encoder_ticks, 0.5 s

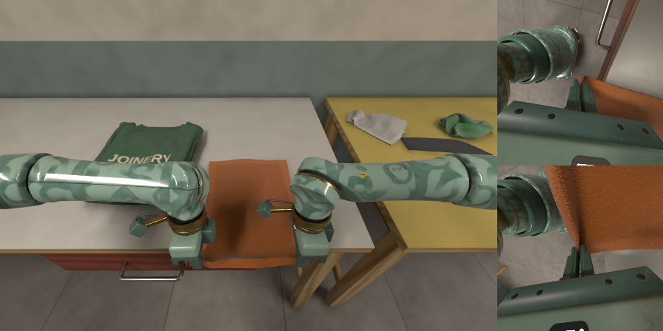R joints 89 35 -98 119 -125 100 -36, 358 -113 832, -20 0 -98, 98 0 -20, 4. L joints 90 34 -98 120 117 -99 27, 355 110 833, -21 0 -98, 98 2 -21, 4. Torso joints 264. Base. Head 0 45. Camera 179 0 1301, 71 0 -71, 0 -100 0
3062,2441,933,3403,631,3185,1641,4,3067,2437,928,3409,3378,920,2356,4,264,0,0,2048,2048,2560

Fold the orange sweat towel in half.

3008,2455,948,3503,656,3209,1712,0,3053,2443,900,3501,3419,946,2421,1,264,0,0,2048,2048,2562
